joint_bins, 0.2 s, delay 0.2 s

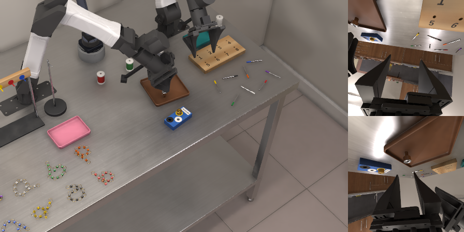R joints 53 18 103 17 86 -5, 340 84 920, 34 58 -74, -86 51 0, 38. L joints 3 -38 143 27 81 -5, 320 266 963, 72 -19 -66, 22 98 -3, 72. Camera 1372 -765 2327, -49 43 -76, 61 79 5

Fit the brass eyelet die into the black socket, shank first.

116 142 118 122 127 128 128 133 147 121 123 114 110 245
